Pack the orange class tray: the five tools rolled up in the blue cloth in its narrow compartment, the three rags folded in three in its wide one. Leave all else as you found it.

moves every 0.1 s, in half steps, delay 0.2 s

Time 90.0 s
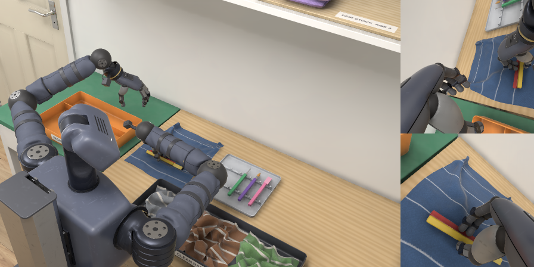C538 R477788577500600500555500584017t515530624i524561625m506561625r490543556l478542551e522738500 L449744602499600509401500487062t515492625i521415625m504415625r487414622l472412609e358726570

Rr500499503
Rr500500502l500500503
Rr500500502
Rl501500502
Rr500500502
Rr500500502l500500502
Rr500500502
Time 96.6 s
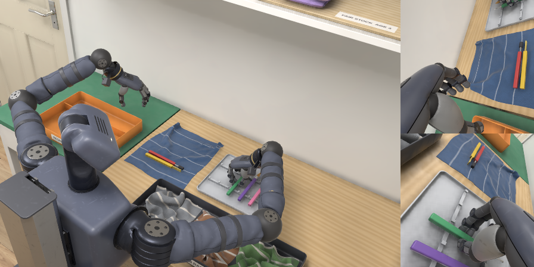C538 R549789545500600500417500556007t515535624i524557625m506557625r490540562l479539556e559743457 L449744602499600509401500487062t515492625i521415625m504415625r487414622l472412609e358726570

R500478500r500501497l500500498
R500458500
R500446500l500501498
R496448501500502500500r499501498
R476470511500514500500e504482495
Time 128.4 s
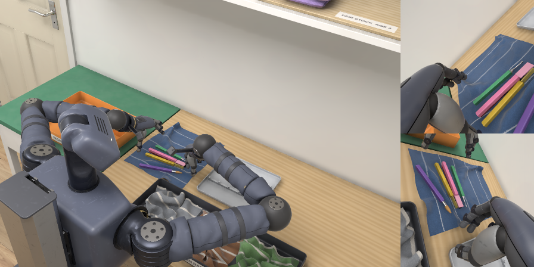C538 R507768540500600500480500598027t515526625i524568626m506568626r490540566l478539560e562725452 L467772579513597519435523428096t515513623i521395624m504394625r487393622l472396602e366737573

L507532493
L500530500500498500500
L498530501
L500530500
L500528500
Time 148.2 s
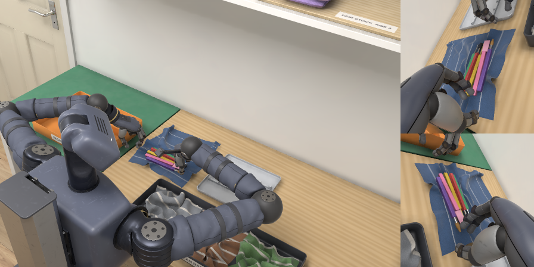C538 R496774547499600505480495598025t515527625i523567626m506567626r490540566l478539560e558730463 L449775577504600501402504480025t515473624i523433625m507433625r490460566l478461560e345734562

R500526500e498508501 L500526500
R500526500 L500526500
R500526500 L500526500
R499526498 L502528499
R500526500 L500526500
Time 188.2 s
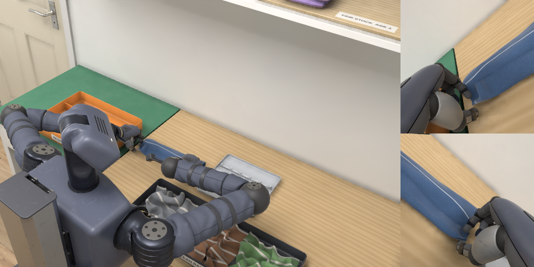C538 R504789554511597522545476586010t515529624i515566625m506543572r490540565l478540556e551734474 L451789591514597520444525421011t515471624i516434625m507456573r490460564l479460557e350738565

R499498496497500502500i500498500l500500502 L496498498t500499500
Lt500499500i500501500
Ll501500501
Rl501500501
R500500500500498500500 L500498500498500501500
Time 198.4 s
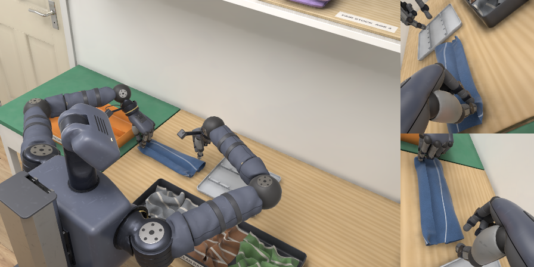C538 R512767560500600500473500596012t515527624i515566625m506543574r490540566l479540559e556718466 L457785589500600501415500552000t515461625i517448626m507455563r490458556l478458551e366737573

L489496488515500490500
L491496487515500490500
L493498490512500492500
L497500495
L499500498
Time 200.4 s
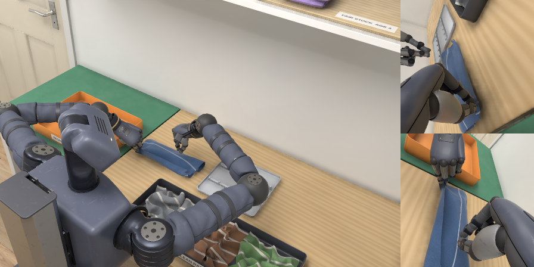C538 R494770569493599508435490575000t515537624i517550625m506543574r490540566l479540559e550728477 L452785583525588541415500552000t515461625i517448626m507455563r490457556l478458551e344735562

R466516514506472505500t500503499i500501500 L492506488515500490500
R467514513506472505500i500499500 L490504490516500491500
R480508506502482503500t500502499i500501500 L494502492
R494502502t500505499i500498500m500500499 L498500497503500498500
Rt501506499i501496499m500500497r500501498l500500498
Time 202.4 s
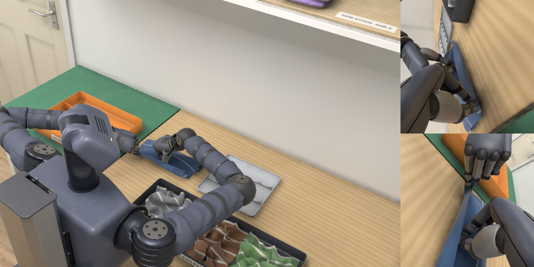C538 R479789572505597522417491555000t515539624i517550625m506544568r490541561l478540555e543737485 L450786580532579553415500552000t515461625i517448626m507455563r490457556l478458551e338734556

R496504483t502521491i504477488l500501499
R493502483t504531484i507467480m500501498r500501498l500501498
R493502483m500500497r500500497e507494493
R493502483t506531485i506469481m500500497r500501497l500501498e507492493
R499502484m500500497r500501497l500501498e507496493
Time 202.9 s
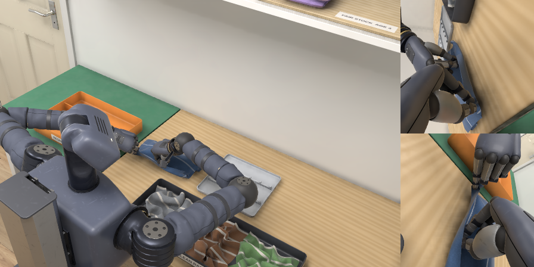C538 R478790568505597522417491555000t512541623i518547624m506544567r490542560l478541554e544738483 L450786580532579553415500552000t515461625i517448626m507455563r490457556l478458551e338734556

R501502484e507498493
R504500485m500501498r499501498l500501499
R504498485l500500499
R504500485
R504500485t509518490i503485489
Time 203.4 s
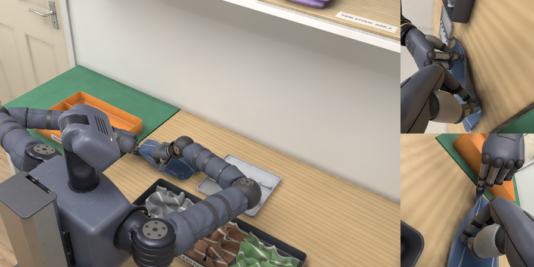C538 R478791564505597522417491555000t509550620i520535619m507545563r490543556l478542552e546736481 L450786580532579553415500552000t515461625i517448626m507455563r490457556l478458551e338734556

R511500488t509517491
R517500486
R520500486t507505499i501500500m500501498r500501498l500501498
R520500486t506498501i499506503m500501497
R518500488t506492504i499512505r500501498
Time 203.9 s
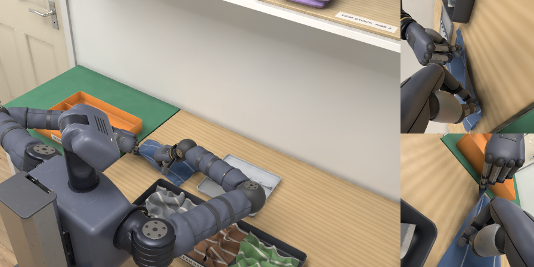C538 R481791560505597522417491555000t509553618i520533618m506545563r490543556l478542551e549736477 L450786580532579553415500552000t515461625i517448626m507455563r490457556l478458551e338734556

R518500488t505491504i499511504m500499501r500500501l501499501
R520500486t505493504i500511504m500498504r500499503l501499503
R518500488m500498505r500498505l501498504
R512500492t505494503m500499505
Rr500499503l501499503
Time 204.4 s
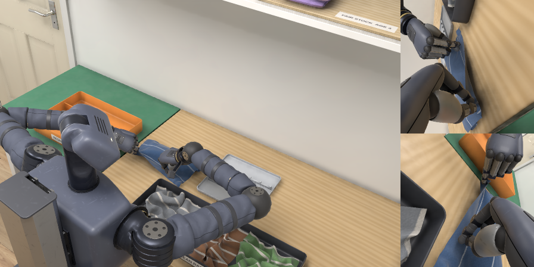C538 R486791557505597522417491555000t508549621i519539620m507544563r490543556l478542551e552737472 L450786580532579553415500552000t515461625i517448626m507455563r490457556l478458551e338734556

Rt504493502i501508504
Rm500500501
Rm500500501r500500501
Rt503495502i501506503
R498498501i501506503
hold
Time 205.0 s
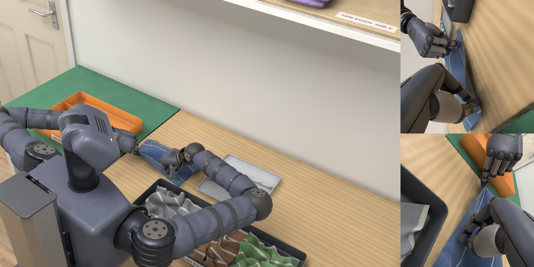C538 R487791556505597522417491555000t509547621i520542621m506544567r490541560l479540555e553737471 L450786580532579553415500552000t515461625i517448626m507455563r490457556l478458551e338734556

hold
Rt502496501
R500500500
Rt502496501i501504501
R500494500 L499504498
R503482498i501504502 L498508497
R505472497e505482494 L498510497
R505470497e505480494 L496512498
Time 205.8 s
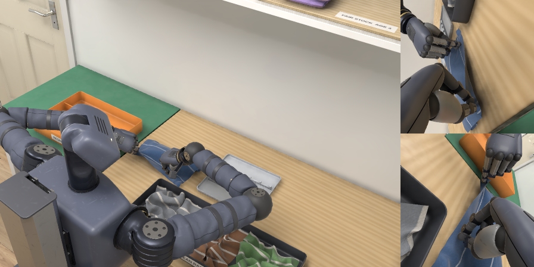C538 R487790556505597522417491555000t509545621i521545623m506544568r490541560l479540555e553737471 L450786580532579553415500552000t515461625i517448626m507455563r490457556l478458551e338734556

R503476498e502484499 L496510498
Rt503509496i502490495m500500501
Rt504521490i504479488m500500499r500500499
Rt504525487i503476485m500500497r500501498l500501498
Rt503515493i503487493r500501497 L500500500
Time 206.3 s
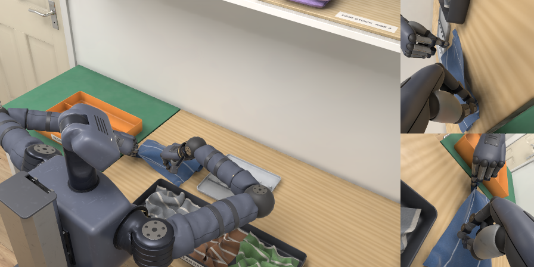C538 R488784556505597522417491555000t510544622i523546624m506544568r490542560l479540555e554733470 L449788579532579553415500552000t515461625i517448626m507455563r490457556l478458551e337734556

Rt503504500i503496498m500500497l500501498
Rt503495504i503508504m500500497r500501497l500501498 Lt504469485i506530484m500500501r500500501l500500501
Rt502488506i502514505l500501498 Lt502485493i502512494m500501505r500501504l501501503
Rt503490505m500500498l500500499 Lt500505498i499493499m500499507r500502509l501502507
Rm500500501r500499501l501499501 Lt500512500i498482501m500501510r500501506l500502505
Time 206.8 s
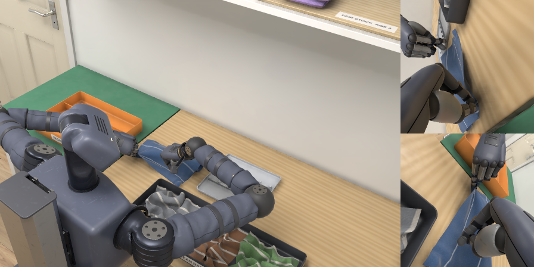C538 R488784556505597522417491555000t508552619i520536619m506545565r490543557l478542552e554733470 L449789579532579553415500552000t515461625i517448626m507455563r490457556l478458551e337734556

Rm500499503r500499503l501499502 Lt500514500i498484499r500501503l500501503
Rr500499503l501499503 Lt500511501i499488500r500500502l500500502
Rt502504499i501496498m500499503r500499503 Lt500504500i500498499
Rt503516493i502484492
Rt505526487i505476486m500500499r500500499l500500499 Lt500499500r500500502l500500501
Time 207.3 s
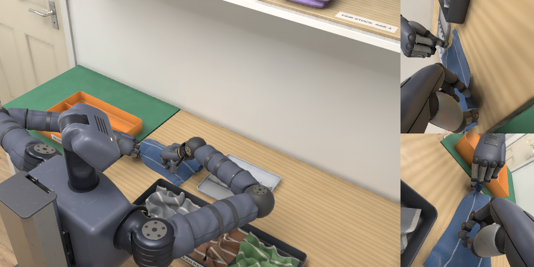C538 R488784556505597522417491555000t510543623i522548623m506544566r490542558l479541553e554733470 L449789579532579553415500552014t515473624i515432625m507457574r490459563l478461557e337734556

Rt504521490i505481489m500500497r500501497l500501498 Lr500501501
Rt504508497i504494497
Rt503497503i504508504m500500497r500501497l500501498
Rt502489506i502515506l500501498
Ri503513505l500500499
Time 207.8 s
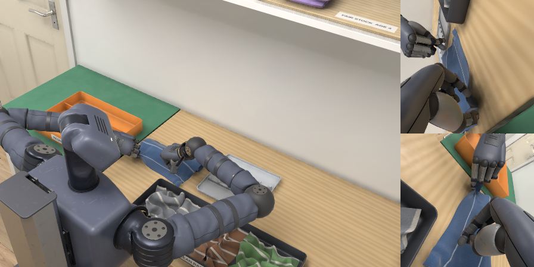C538 R488784556505597522417491555000t508553619i520534616m506545566r490542558l478541552e554733470 L449789579532579553415500552014t515473624i515432625m507457574r490460566l478461559e337734556

Rm500500501r499500501l501499501
Rm500500502r500499503l501499503
Rt503511496i501491497m500499503r500499504l501499503
R508492497497504502500t503509496i500490497m500499503r500499502 L499494498497500502500
R519480496488512503500t503498499i497501501m500499505r500498503l501499502 L499484498488500508500
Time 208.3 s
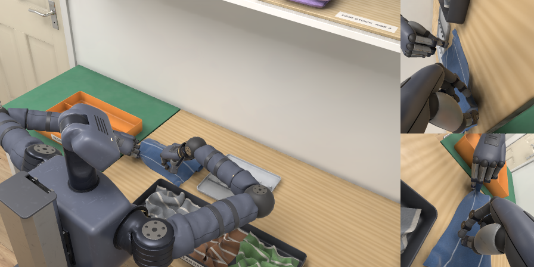C538 R488784556505597522417491555000t510542625i523549622m506545565r490542557l479541552e554733470 L449789579532579553415500552014t515473624i515432625m507457574r490460566l478461559e337734556

R528470495482518505500t502482503i495520504m500500505r500498504l501498503 L501476497483500511500
R533468495482520505500t502477503i495523503m500500506r500498504l501498503 L499474496482500510500
R533470495482522505500t502481503i496521502r500500502l500499503 L498476497482500510500
R532468493480522506500i497510501r500500502 L498474497483500511500
R530470494485522506500m500500501r500500502 L501478502483500511500
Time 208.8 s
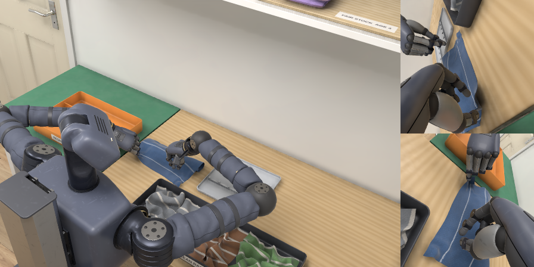C538 R493779554503599511424495565001t512535624i520558624m506543572r490540563l479539557e555729469 L448785578527586544415500552014t515473624i515432625m507457574r490460566l478461559e339733557

R527474494494526502500t501499500i498501501r500500502l500500501 L507484507482500510500
R525478495498530501500l500500501e508466480 L511488512482500510500
R523476494500532500500t501500499r500501501e509468477 L512490514485500510500e533498523
R523476494500532500500e506474481 L513490515485500510500
R523478494500530500500i499499500e506478481 L512490514483500511500
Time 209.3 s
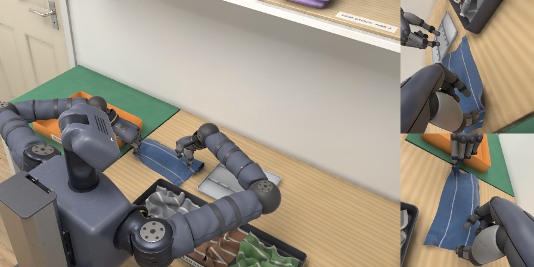C538 R501772552500600500442500582015t514526625i517568625m506543574r490540565l479539559e557722465 L449780579518594529415500552014t515473624i515432625m507457574r490460566l478461559e344734562

R525478495500530500500t501500500e505476482 L512492514483500511500
R524478493500530500500i499499500 L510490515482500510500
R518482495500524500500 L508492512487500506500
L505496504495500503500
R500498500
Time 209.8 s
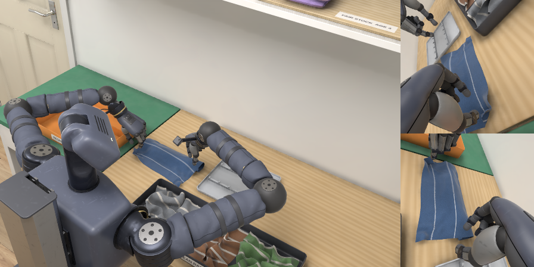C538 R507765551500600500468500595015t515526625i516568625m506543574r490540566l479539559e558716460 L452777582509599514415500552014t515473624i515432625m507457574r490460566l478461559e354734568

L500500500
hold
L502504506t500495500i500503500
L506512513
L510518518t500495500i500503500
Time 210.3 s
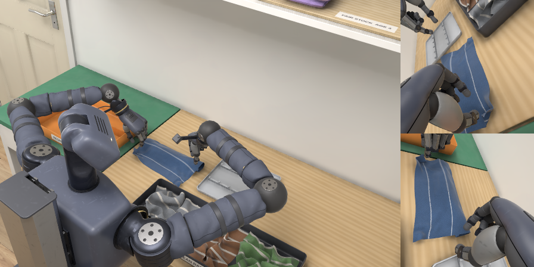C538 R508764551500600500473500596015t515526625i515567625m506543574r490540566l479539559e558715459 L452777583508599512415500552014t515473624i515433625m507457574r490460566l478461559e355734569

L509520520t500496500i500503500
L509520520i500503500
L511518519i500503500
L507518514i500504500
L503520508t500497499i500502500
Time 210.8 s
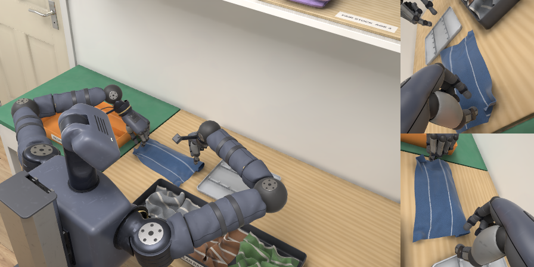C538 R508764551500600500473500596015t515526625i515567625m506543574r490540566l479539559e558715459 L455781588508599512415500552005t515467624i515437625m507457574r490460566l478461559e358735570

L500520500t501491497i501507498m500500498r500500498l501500499
L499518498t500498500i500501500m499500500r499500500l501500501
L499520498t501496499i501504499m500500499r500500499l500500499
L500520500t500494498i501506498m500500497r500500497l500500497
L498514497t500504501i500498501m500500501r500500501l500500501
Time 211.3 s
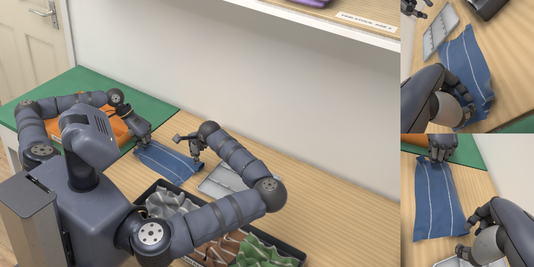C538 R508764551500600500473500596015t515526625i515567625m506543574r490540566l479539559e558715459 L455787590508599512415500552000t515461623i516443624m507457573r490460565l479461559e360737571

L494508492
L491502487r500500502l500500502
L490500485r500500501l500500501
L489502488
L489502488
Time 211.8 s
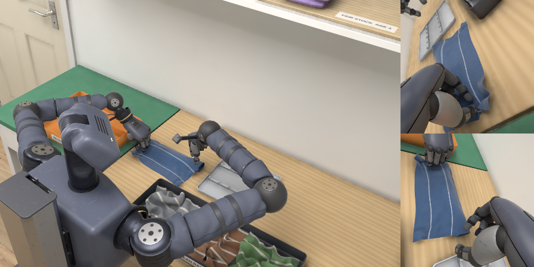C538 R508764551500600500473500596015t515526625i515567625m506543574r490540566l479539559e558715459 L454790588508599512415500552001t515465624i516441625m506457574r490460566l479461560e359738570

L491502487
L491502487
L489500488
L488500486
L489500483
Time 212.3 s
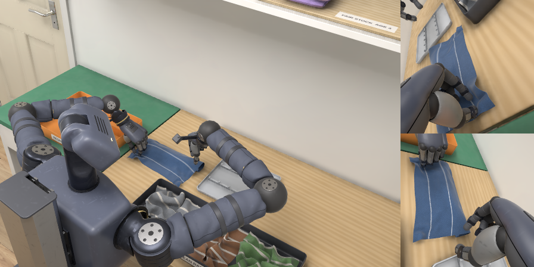C538 R508764551500600500473500596015t515526625i515567625m506543574r490540566l479539559e558715459 L452791584508599512415500552002t515466624i516440626m506457574r490460566l478461560e355738568

L487500485
L488500486
L488500486
L489500483
L489500483
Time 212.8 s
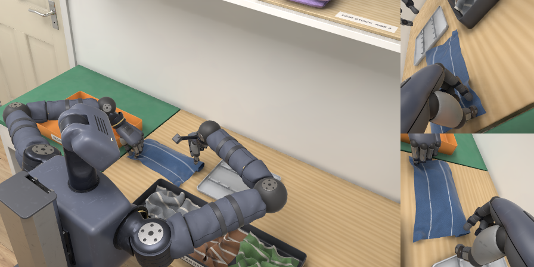C538 R508764551500600500473500596015t515526625i515567625m506543574r490540566l479539559e558715459 L448791581508599512415500552002t515466624i516440626m506457574r490460566l478461560e351737566

L491494487
L494484492
L498476494
L498472494
L498472494
